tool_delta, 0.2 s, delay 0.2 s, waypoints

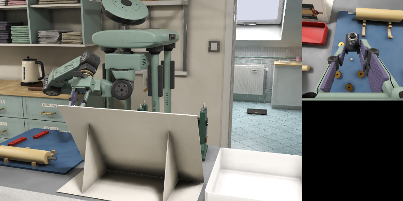R -308 335 1337, -15 75 -65, -97 0 23, 31. Base. Camera 1358, 0 22 98, 100 1 0

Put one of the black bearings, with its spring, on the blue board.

R472568555500500500470 B500500500
